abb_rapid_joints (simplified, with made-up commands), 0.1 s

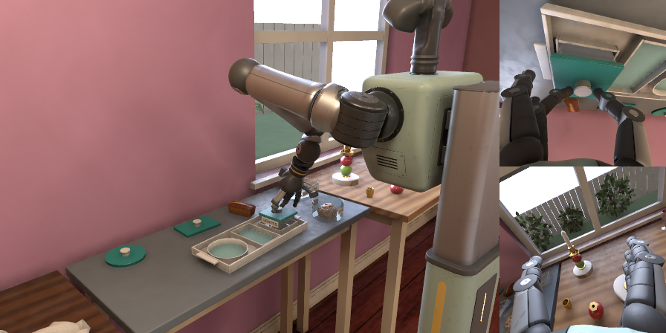R joints -36 4 83 136 -59 13 160, 317 -521 274, 100 -4 -7, -6 -95 -30, 126, tips 0 -75 145, 23 74 147, 0 74 147, -23 74 147. L joints 106 13 -125 127 -71 -26 126, 450 116 80, 41 13 -90, -24 97 3, 30, tips 0 25 144, 23 -78 145, 0 -22 146, -23 -78 145. Torso joints 753. Base. Camera -482 1011 631, 74 -61 -30, -64 -77 -1
T_ROB_R: MoveAbsJ [-35.5,4.1,82.7,135.8,-59.1,13.3,159.8], v10, fine, tool0;
T_ROB_R: g_MoveTo 126.1;
T_ROB_R: Set_thumb [0.0,-75.3,145.1];
T_ROB_R: Set_index [23.0,73.7,146.7];
T_ROB_R: Set_middle [0.0,73.7,146.7];
T_ROB_R: Set_ring [-23.0,73.7,146.7];
T_ROB_L: MoveAbsJ [106.4,12.6,-125.5,127.3,-71.5,-25.6,126.2], v10, fine, tool0;
T_ROB_L: g_MoveTo 29.5;
T_ROB_L: Set_thumb [0.0,25.1,144.4];
T_ROB_L: Set_index [23.0,-77.8,145.5];
T_ROB_L: Set_middle [0.0,-22.1,145.7];
T_ROB_L: Set_ring [-23.0,-78.1,144.8];
Set_torso [753.0];
Set_base [0.0,0.0,0.0];

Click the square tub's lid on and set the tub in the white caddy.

T_ROB_R: Set_index [23.0,73.6,146.8];
T_ROB_R: Set_middle [0.0,73.6,146.8];
T_ROB_R: Set_ring [-23.0,73.6,146.8];
T_ROB_L: MoveAbsJ [107.7,14.1,-124.5,126.6,-71.3,-24.1,124.0], v80, fine, tool0;
T_ROB_L: g_MoveTo 52.7;
T_ROB_L: Set_thumb [0.0,36.9,144.9];
T_ROB_L: Set_index [23.0,-94.3,135.7];
T_ROB_L: Set_middle [0.0,-36.2,146.1];
T_ROB_L: Set_ring [-23.0,-95.1,135.1];
